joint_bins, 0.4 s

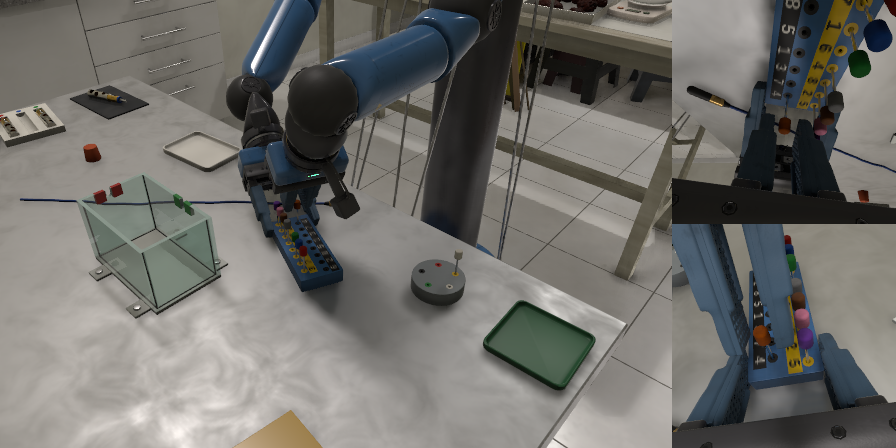R joints -34 27 38 69 -38 90, 518 228 842, 20 82 -53, 97 -24 0, 60. L joints 16 20 72 27 -106 -116, 511 237 886, -12 -49 -86, 97 -24 0, 19. Torso joints 771. Camera 855 800 1321, -48 -65 -59, -81 59 0

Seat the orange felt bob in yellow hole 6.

128 128 128 128 128 128 135 128 128 128 128 128 128 0 128
